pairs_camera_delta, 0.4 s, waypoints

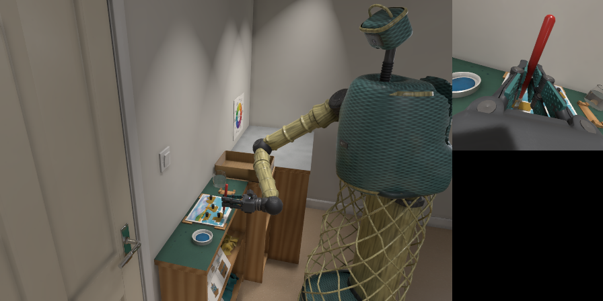R -1 243 1554, -96 -6 26, 27 -37 89, 13. Camera 944, 1 -92 -38

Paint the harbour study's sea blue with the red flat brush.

position x=+7 y=-10 z=+29 rotation rx=+0.7 ry=+0.8 rz=-0.7 grip=-13
